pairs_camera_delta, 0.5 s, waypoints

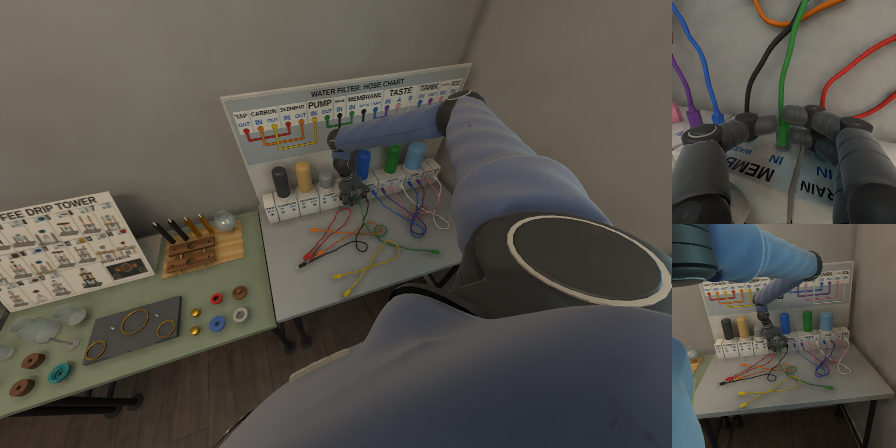R 104 -118 1170, 30 50 81, -92 39 9, 6, tips 0 -18 159, 15 6 160, -15 16 160. Base. Head -34 52. Camera 903, 0 -62 -79

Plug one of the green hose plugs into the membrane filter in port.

position x=-3 y=-9 z=+7 rotation rx=+1.6 ry=-1.9 rz=-1.2 grip=-6 thumb thumb_x=+0 thumb_y=+15 thumb_z=-9 index index_x=+0 index_y=-13 index_z=-7 middle middle_x=+0 middle_y=-13 middle_z=-6 | base forward=+0 left=+0 turn_left=+0.0
